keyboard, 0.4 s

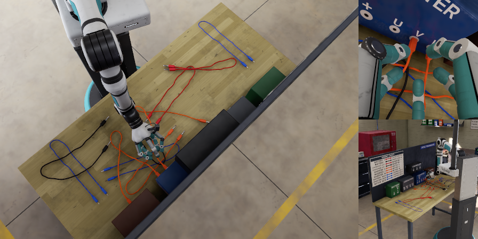R -60 1243 246, 50 54 -68, -87 27 -42, 45, tips 0 -31 147, 29 -10 146, 18 25 146, -18 25 146, -29 -10 146. Base. Camera 1351, 4 95 31, 100 -4 0

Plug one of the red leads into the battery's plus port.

> a2 r4 w41 i2 e15 j1
